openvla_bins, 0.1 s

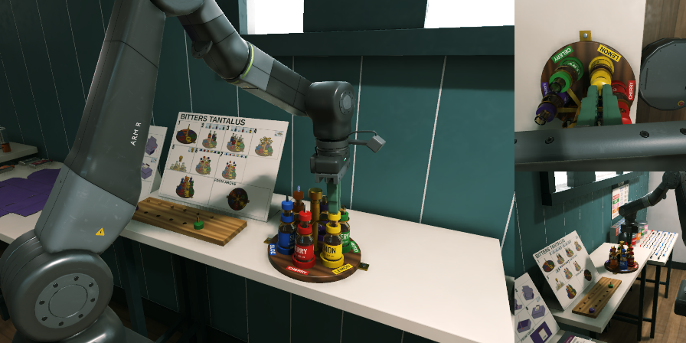R 166 74 758, 10 94 33, -43 33 -84, 5. Base. Camera 494, -2 -94 -35

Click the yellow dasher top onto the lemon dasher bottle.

128 130 128 128 128 128 0 128 128 128
